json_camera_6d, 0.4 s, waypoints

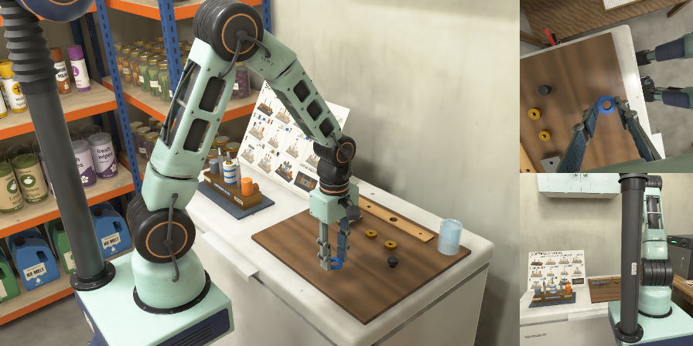R 172 195 1141, 7 88 46, -81 32 -49, 38. Base. Camera 784, -7 -88 -46
{"arm": {"position": [0.172, 0.195, 1.141], "rotation": [0.585, 0.342, -0.736, -0.809, 0.320, -0.494], "gripper": 0.038}, "base": [0.000, 0.000, 0.000]}

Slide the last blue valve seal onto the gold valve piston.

{"arm": {"position": [0.087, 0.092, 1.237], "rotation": [0.586, 0.340, -0.736, -0.808, 0.316, -0.497], "gripper": 0.029}, "base": [0.000, 0.000, 0.000]}
